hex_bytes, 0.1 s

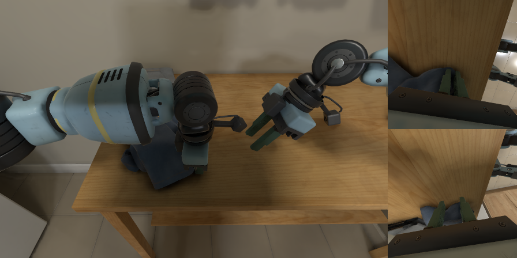R 143 322 291, -47 88 -1, 4 1 -100, 35. L 14 386 255, 7 100 3, -10 3 -99, 9. Base. Head 0 45. Camera 405, 0 71 71, 100 0 0

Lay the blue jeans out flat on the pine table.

800800800800800800ADE8007F9800800800800F0E800800800800800
